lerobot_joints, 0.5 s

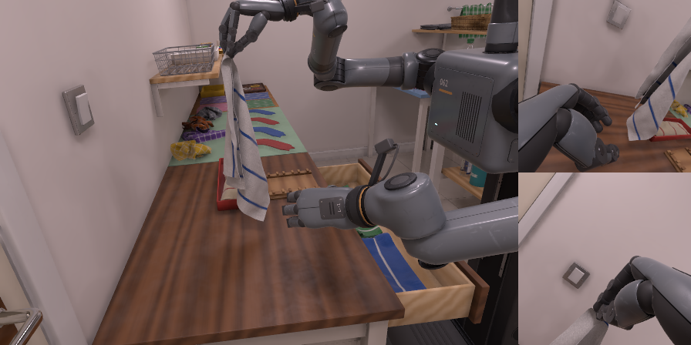R joints 84 32 -44 98 23 -89 61, 659 23 1278, 58 4 -81, 81 5 58, 0, tips 14 41 124, 23 45 123, 6 51 126, -13 47 121. L joints 13 99 -36 116 -3 19 152, 531 214 999, 2 -86 -51, -100 -2 0, 28, tips 17 -24 124, 26 -69 125, 6 -69 125, -15 -69 121. Torso joints 599. Base. Camera 632 783 1325, -1 -91 -41, -100 5 -8
{"right_j1.pos": 83.6, "right_j2.pos": 31.7, "right_j3.pos": -44.0, "right_j4.pos": 98.1, "right_j5.pos": 22.8, "right_j6.pos": -88.8, "right_j7.pos": 60.6, "right_grip.pos": 0, "right_thumb_x.pos": 14.3, "right_thumb_y.pos": 40.7, "right_thumb_z.pos": 123.8, "right_index_x.pos": 23.3, "right_index_y.pos": 45.4, "right_index_z.pos": 123.2, "right_middle_x.pos": 5.6, "right_middle_y.pos": 50.9, "right_middle_z.pos": 126.0, "right_ring_x.pos": -12.6, "right_ring_y.pos": 47.3, "right_ring_z.pos": 120.9, "left_j1.pos": 12.5, "left_j2.pos": 98.5, "left_j3.pos": -36.0, "left_j4.pos": 115.9, "left_j5.pos": -2.7, "left_j6.pos": 19.4, "left_j7.pos": 152.0, "left_grip.pos": 30, "left_thumb_x.pos": 16.8, "left_thumb_y.pos": -24.2, "left_thumb_z.pos": 123.6, "left_index_x.pos": 25.5, "left_index_y.pos": -69.1, "left_index_z.pos": 124.6, "left_middle_x.pos": 5.6, "left_middle_y.pos": -69.3, "left_middle_z.pos": 124.5, "left_ring_x.pos": -14.5, "left_ring_y.pos": -69.0, "left_ring_z.pos": 121.3, "t1.pos": 598.8, "forward.pos": 0.0, "left.pos": 0.0, "turn_left.pos": 0.0}

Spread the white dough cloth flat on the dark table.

{"right_j1.pos": 82.9, "right_j2.pos": 31.2, "right_j3.pos": -43.7, "right_j4.pos": 103.2, "right_j5.pos": 22.4, "right_j6.pos": -95.4, "right_j7.pos": 62.8, "right_grip.pos": 0, "right_thumb_x.pos": 20.7, "right_thumb_y.pos": 71.2, "right_thumb_z.pos": 109.1, "right_index_x.pos": 22.3, "right_index_y.pos": 32.2, "right_index_z.pos": 116.9, "right_middle_x.pos": 5.6, "right_middle_y.pos": 38.5, "right_middle_z.pos": 119.8, "right_ring_x.pos": -13.0, "right_ring_y.pos": 47.2, "right_ring_z.pos": 120.9, "left_j1.pos": 12.5, "left_j2.pos": 98.5, "left_j3.pos": -36.0, "left_j4.pos": 115.9, "left_j5.pos": -2.7, "left_j6.pos": 19.4, "left_j7.pos": 152.0, "left_grip.pos": 30, "left_thumb_x.pos": 16.8, "left_thumb_y.pos": -24.4, "left_thumb_z.pos": 123.6, "left_index_x.pos": 25.7, "left_index_y.pos": -69.7, "left_index_z.pos": 124.7, "left_middle_x.pos": 5.6, "left_middle_y.pos": -69.0, "left_middle_z.pos": 125.1, "left_ring_x.pos": -14.1, "left_ring_y.pos": -69.1, "left_ring_z.pos": 121.3, "t1.pos": 598.8, "forward.pos": 0.0, "left.pos": 0.0, "turn_left.pos": 0.0}
